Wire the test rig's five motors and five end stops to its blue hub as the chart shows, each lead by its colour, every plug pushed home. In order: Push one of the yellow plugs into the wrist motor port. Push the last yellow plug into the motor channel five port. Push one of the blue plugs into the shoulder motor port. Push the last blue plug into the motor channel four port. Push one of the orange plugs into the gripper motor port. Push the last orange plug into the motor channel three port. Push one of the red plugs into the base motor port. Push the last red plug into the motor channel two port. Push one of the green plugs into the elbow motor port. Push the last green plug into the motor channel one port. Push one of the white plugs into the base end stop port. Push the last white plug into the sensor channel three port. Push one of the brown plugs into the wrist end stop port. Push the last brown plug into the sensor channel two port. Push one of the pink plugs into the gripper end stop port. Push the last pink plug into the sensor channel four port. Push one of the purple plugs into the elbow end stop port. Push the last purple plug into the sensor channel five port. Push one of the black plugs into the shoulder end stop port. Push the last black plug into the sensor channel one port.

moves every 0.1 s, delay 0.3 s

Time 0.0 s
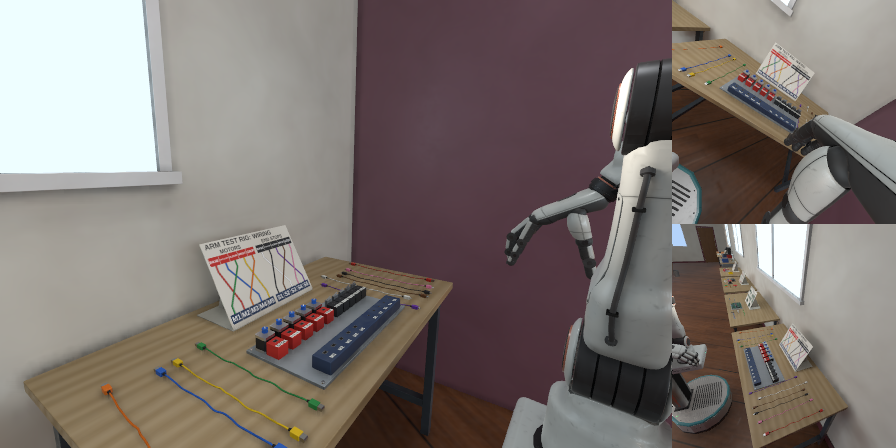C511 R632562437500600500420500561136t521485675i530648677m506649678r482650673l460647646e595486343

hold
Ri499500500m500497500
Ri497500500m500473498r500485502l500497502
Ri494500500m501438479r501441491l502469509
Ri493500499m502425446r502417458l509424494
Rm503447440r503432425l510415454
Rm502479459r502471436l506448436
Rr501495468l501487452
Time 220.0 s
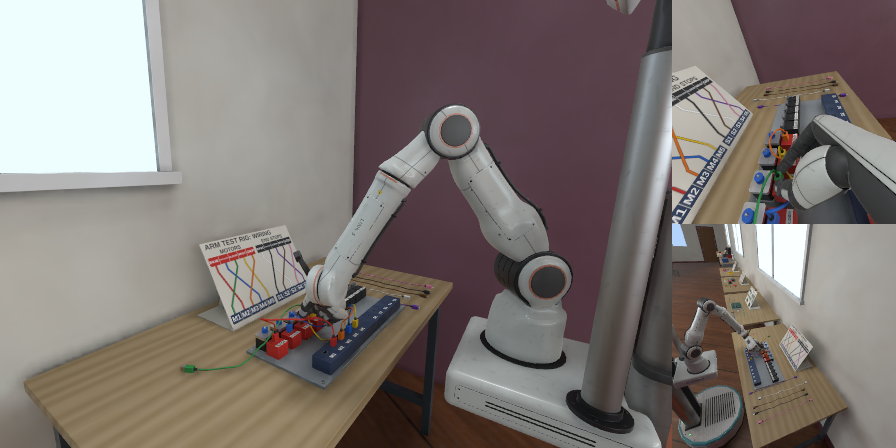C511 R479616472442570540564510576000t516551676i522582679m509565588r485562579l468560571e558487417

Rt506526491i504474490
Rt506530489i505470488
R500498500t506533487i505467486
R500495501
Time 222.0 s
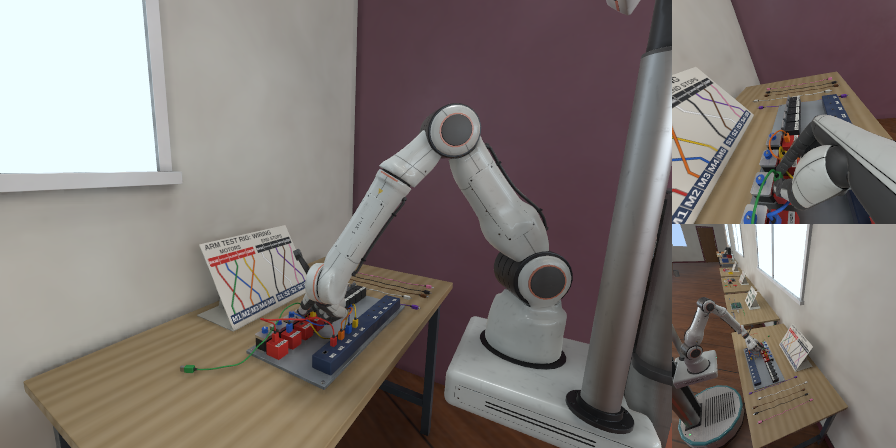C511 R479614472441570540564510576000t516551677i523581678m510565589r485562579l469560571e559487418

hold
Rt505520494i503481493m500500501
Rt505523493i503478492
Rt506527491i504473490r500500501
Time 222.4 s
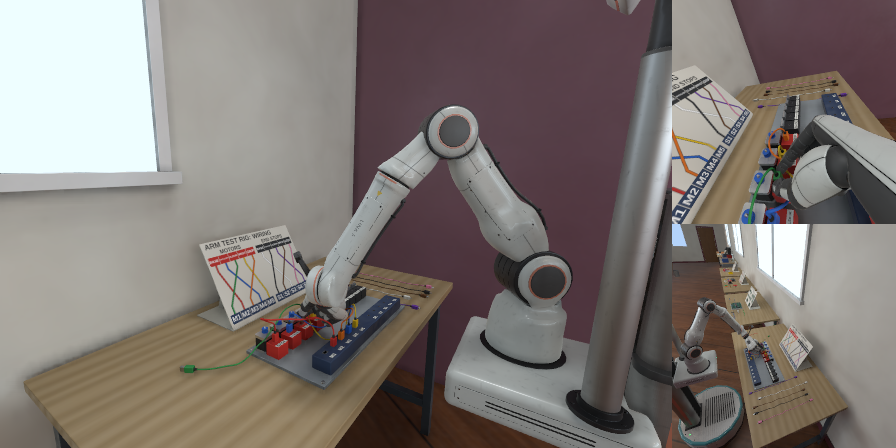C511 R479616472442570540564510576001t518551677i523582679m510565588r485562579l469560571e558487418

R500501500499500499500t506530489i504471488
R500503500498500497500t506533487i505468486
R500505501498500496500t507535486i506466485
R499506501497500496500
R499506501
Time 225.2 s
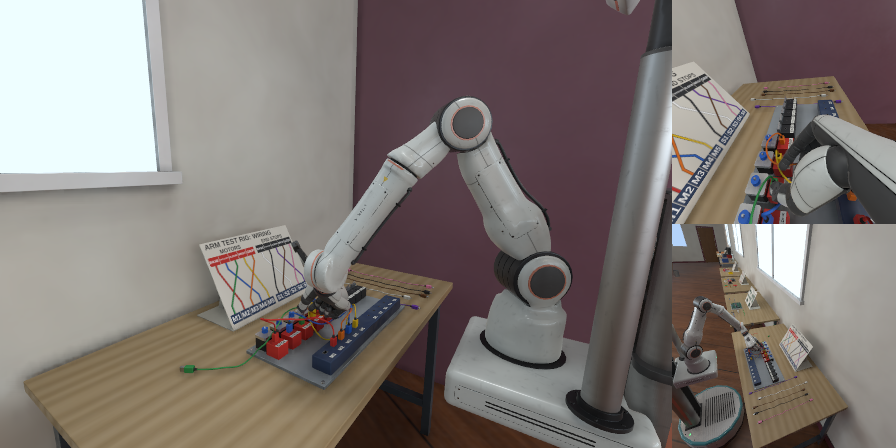C511 R482608470446576536564509576009t522545677i522590678m509562605r486557593l469556584e566482418

R472479488521470498500
R469487486522468498500
R469488485521467498500
R468490485520468498500
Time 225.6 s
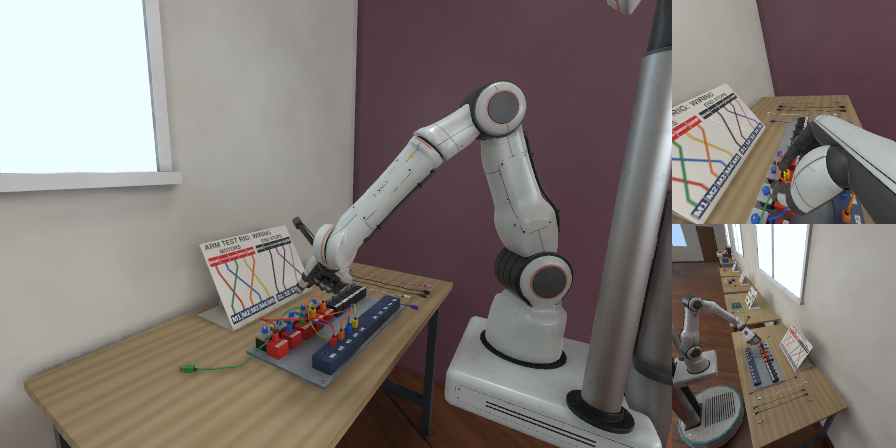C511 R480591467443574535553501585008t522545676i522589678m509562605r486557593l469556584e578476416

R468493485519469499500
R468495485518470499500
R469496485518471499500
R468497485518471498500
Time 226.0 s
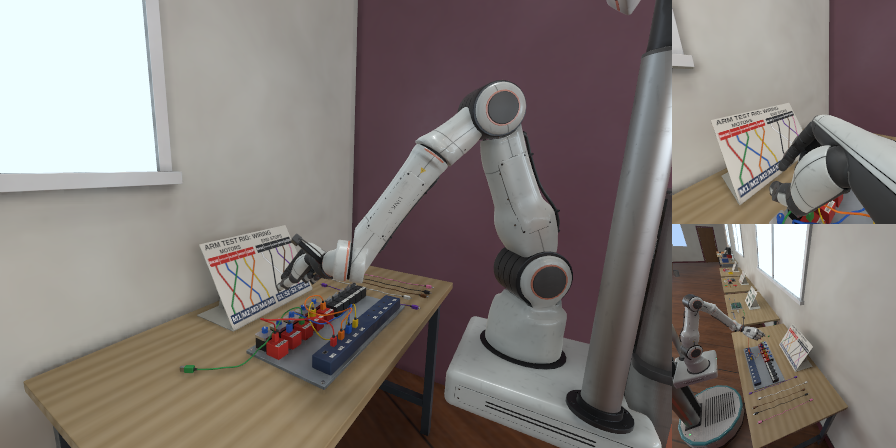C511 R464584461432568526503466594008t522545676i522588678m509562605r486557593l469556584e577477416

R468499486517472498500
R467500486517472499500
R468503486517472498500
R467503485519471498500
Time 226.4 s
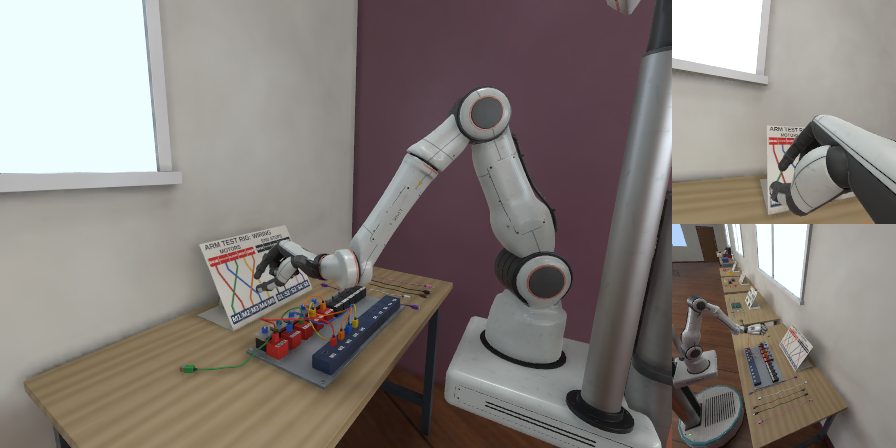C511 R449583454427566514463444574008t522545676i522588678m509562605r486557593l469556584e572479420

R466504485520471499500
R467506486521472499500
R468508486522472499500
R469509485524472499500
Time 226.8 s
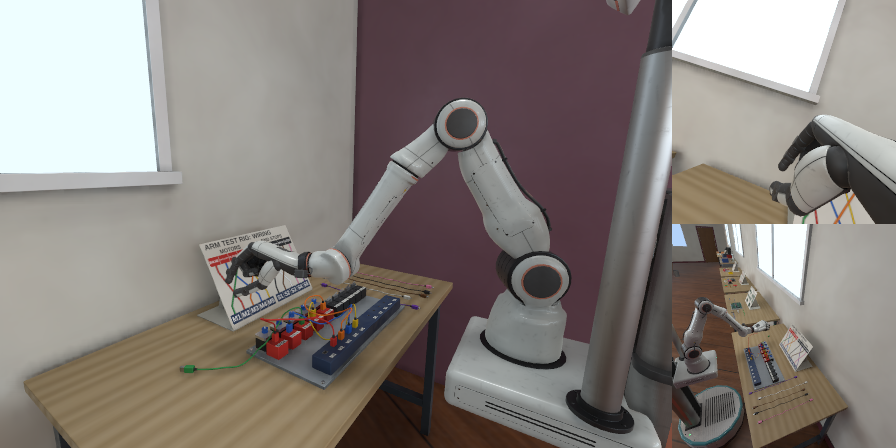C511 R435584449427568503439432541008t522545676i522588678m509562605r486557593l469556584e565483427

R469511485525473500500
R469512485526474500500
R468516485529474500500
R469519485531474501500
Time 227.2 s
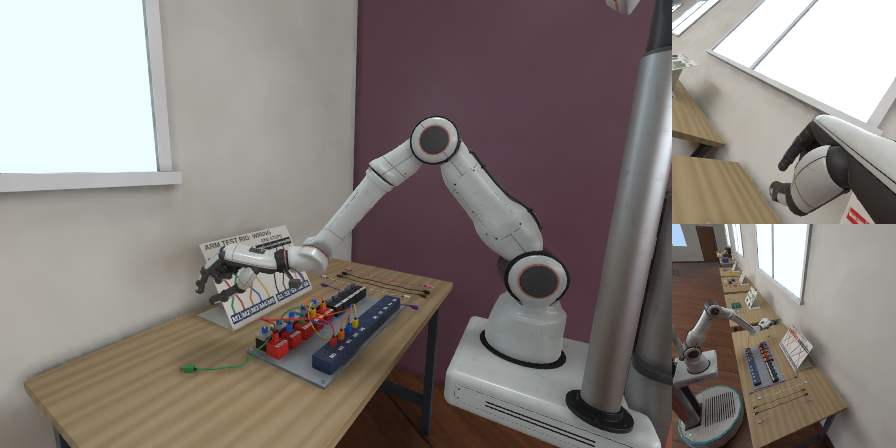C511 R418588442431572497430431482008t522545676i522588678m509562605r486557593l469556584e555491434

R469522484532475502500
R471522485531477503500
R476518487526480502500
R482513491520485502500
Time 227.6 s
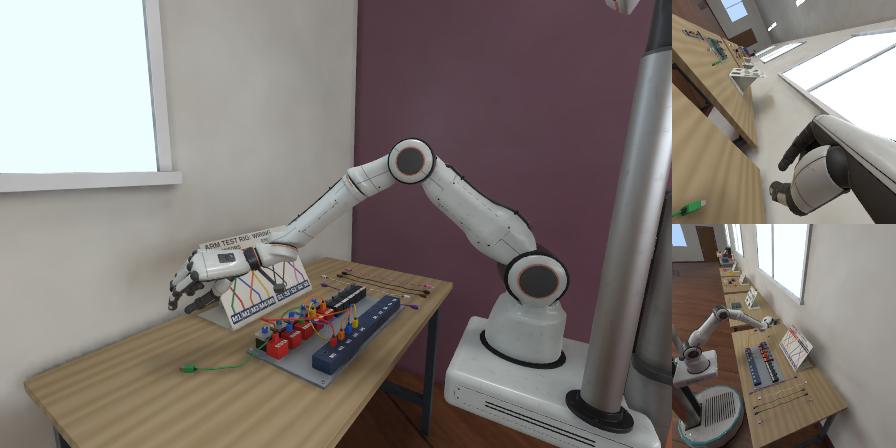C511 R403595436433574502446453431008t522545676i522588678m509562605r486557593l469556584e544503437

R490508495512492502500
R497503498505497501500
hold
hold
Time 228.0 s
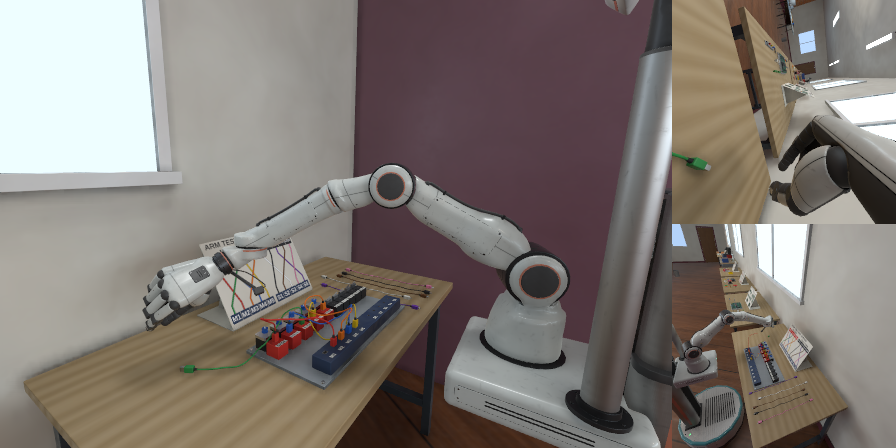C511 R392602431431571510469483407008t522545676i522588678m509562605r486557593l469556584e534516435

hold
hold
R519502501
R539505502499500500500
R551509503
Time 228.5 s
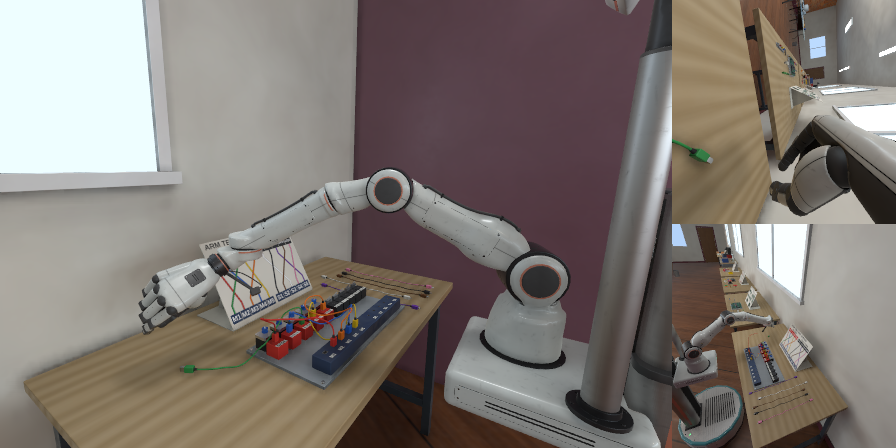C511 R390604430430570512473490404008t522545676i522588678m509562605r486557593l469556584e533517435

R552518503
R535536502500500499500
R515548501
R503548500
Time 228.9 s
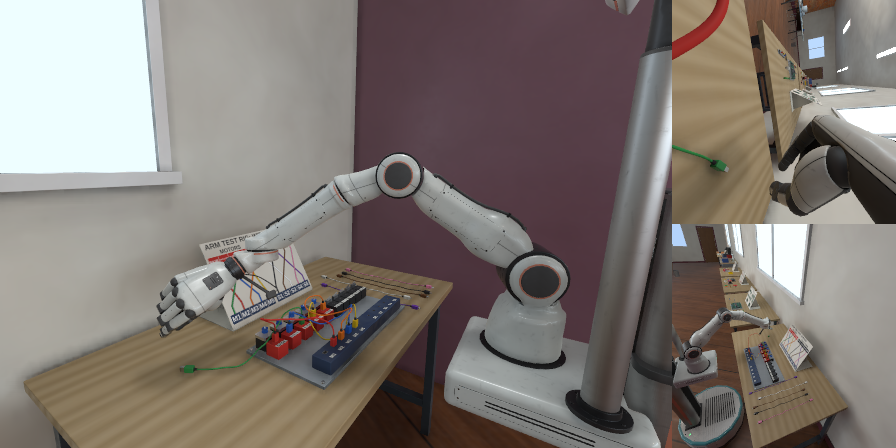C511 R401605430429570512473489404008t522545676i522588678m509562605r486557593l469556584e540507435

R502539500
R502527500
R502518500
R502508500
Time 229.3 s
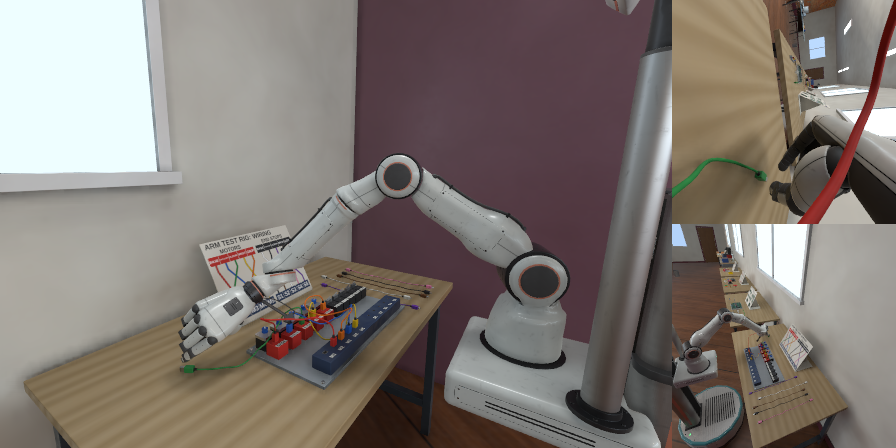C511 R412624431430570512473489404008t522545676i522588678m509562605r486557593l469556584e538511436

R502506500
Rt506498501
Rt507497501
Rt507500501i500498500
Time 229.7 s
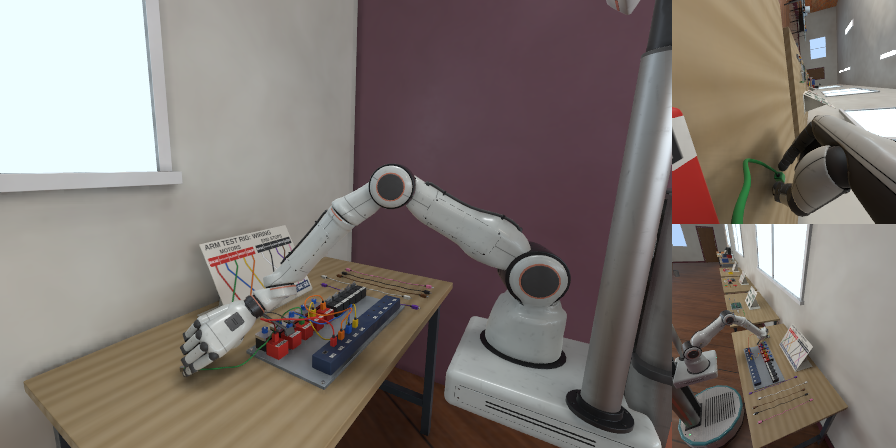C511 R413632431430570512473489404006t517547676i522588678m509562605r486557593l469556584e535515437

Rt505502501i500496500
Ri500496500
Rt505503501i500495500
Rt505504501i501495500
Rt505505501i501494500
Rt505506500i501493500
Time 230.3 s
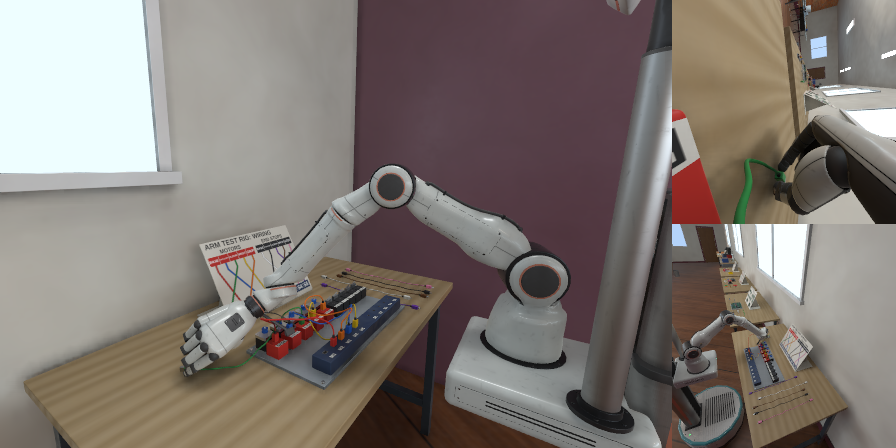C511 R413632431430570513473490404004t516548676i522586678m509562605r486557593l469556584e535515437

Rt505508499i501492499
Rt505506499i501494498
Rt505512497i502488496m500500497r500500498l501500498
Rt506518494i503481493m500499495r500500496l501501496
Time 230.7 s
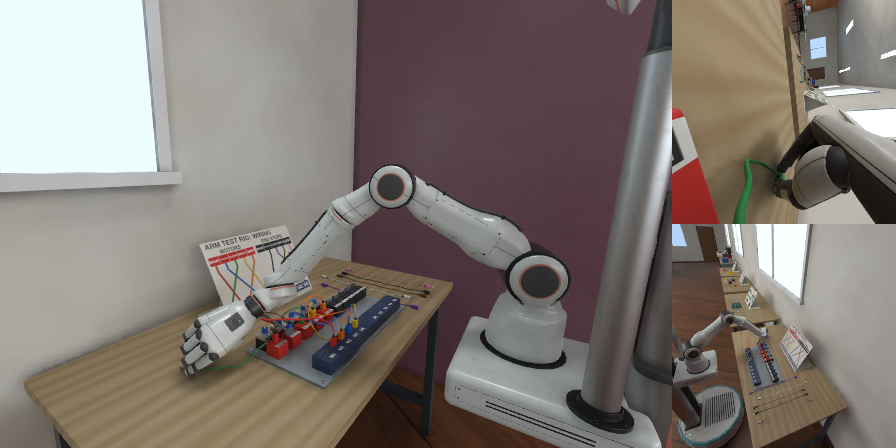C511 R413632431429570512473489404001t516550677i522582679m509562605r486557593l469556584e535515437

Rt506520493i504479492r500500496
Ri504479492m500500495r500500496l501501496
Rm500500495r500500496l501501497
Rr500501496l501501497
